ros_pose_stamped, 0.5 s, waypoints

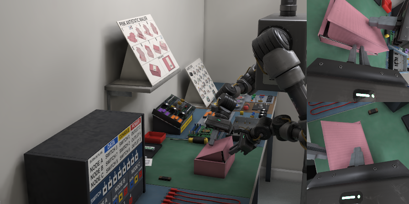R 343 17 109, 14 65 -75, 99 -7 13, 0. L 241 41 95, 68 -28 -67, 5 -90 43, 10. Base. Camera -169 1807 814, 39 -88 -27, -91 -40 -1
right_pose: {position: {x: 0.3430, y: 0.0172, z: 0.1089}, orientation: {x: -0.666, y: -0.656, z: -0.298, w: 0.192}}
right_gripper: {position: 0.0000}
left_pose: {position: {x: 0.2413, y: 0.0413, z: 0.0950}, orientation: {x: 0.909, y: 0.101, z: 0.355, w: 0.194}}
left_gripper: {position: 0.0101}
base: {forward: 0.0000, left: 0.0000, turn_left: 0.000}

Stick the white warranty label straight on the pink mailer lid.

right_pose: {position: {x: 0.3386, y: 0.0168, z: 0.0918}, orientation: {x: -0.672, y: -0.647, z: -0.319, w: 0.168}}
left_pose: {position: {x: 0.2186, y: 0.1516, z: 0.1354}, orientation: {x: 0.903, y: 0.109, z: 0.354, w: 0.216}}
left_gripper: {position: 0.0218}
base: {forward: -0.0001, left: 0.0000, turn_left: 0.000}
